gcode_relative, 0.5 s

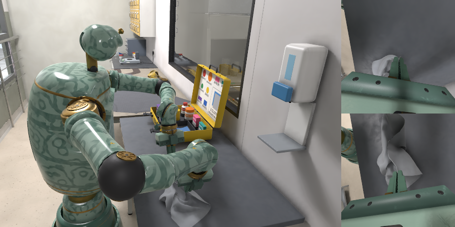R 412 -268 98, -4 43 -90, 99 12 1, 2. L 389 -69 87, 7 -26 -96, 97 25 1, 2. Base. Camera 223 -944 663, 16 91 -38, 99 -16 3

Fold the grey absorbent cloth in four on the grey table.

T1 G91 G1 X10.9 Y17.0 Z28.6 A-2.6 B-0.4 C-0.7 S0.0
T2 G91 G1 X6.2 Y38.0 Z29.6 A0.1 B-0.1 C-5.4 S0.4
